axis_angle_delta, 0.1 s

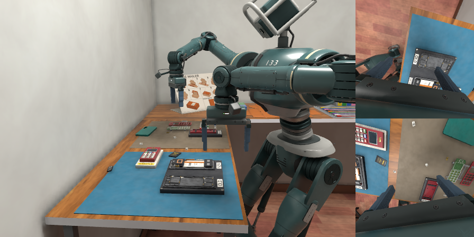R 362 -324 199, 1 0 -100, 0 -100 0, 110. L 387 210 152, 1 0 -100, 90 -43 1, 110. Base. Camera 756 898 429, -30 -92 -23, -95 32 -4

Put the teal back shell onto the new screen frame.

right position: 0.0 0.0 0.0
left position: -1.4 4.4 0.4; rotation: 0.70 0.71 0.06 0.4
base: 0.0 0.0 0.0
